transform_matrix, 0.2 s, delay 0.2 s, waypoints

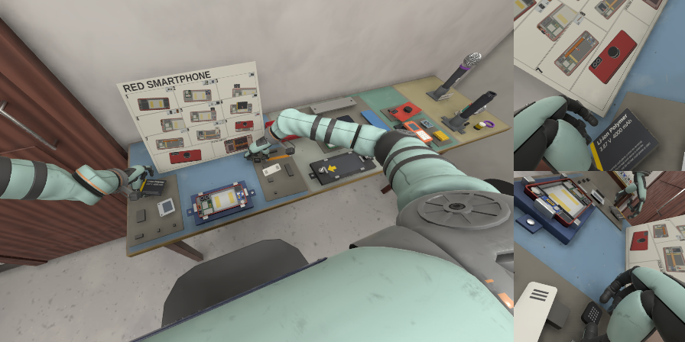R 475 -179 9, 0 -1 -100, 25 97 0, 18, tips 14 18 90, 14 61 92, 6 36 62. L 482 205 35, -1 0 -100, -93 38 1, 41, tips 13 -3 99, 12 -76 100, 6 -37 62. Base. Head -20 54. Camera 93 -25 585, 49 -20 -85, -34 -94 2
right matrix: -0.968 0.251 0.005 0.475 0.251 0.968 -0.005 -0.179 -0.006 -0.004 -1.000 0.009; gripper: 0.018; thumb: 0.014 0.018 0.090; index: 0.014 0.061 0.092; middle: 0.006 0.036 0.062
left matrix: -0.378 -0.926 -0.010 0.482 -0.926 0.378 -0.005 0.205 0.008 0.008 -1.000 0.035; gripper: 0.041; thumb: 0.013 -0.003 0.099; index: 0.012 -0.076 0.100; middle: 0.006 -0.037 0.062
base: 0.000 0.000 0.000
head: -0.351 0.951

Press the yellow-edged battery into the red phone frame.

right matrix: -0.966 0.259 -0.007 0.474 0.259 0.966 -0.001 -0.178 0.007 -0.003 -1.000 0.004; gripper: 0.015; thumb: 0.014 0.020 0.090; index: 0.014 0.058 0.092
left matrix: -0.382 -0.924 -0.008 0.482 -0.924 0.382 -0.003 0.206 0.006 0.006 -1.000 0.035; index: 0.013 -0.077 0.100
base: 0.001 0.001 0.000
head: -0.342 0.943
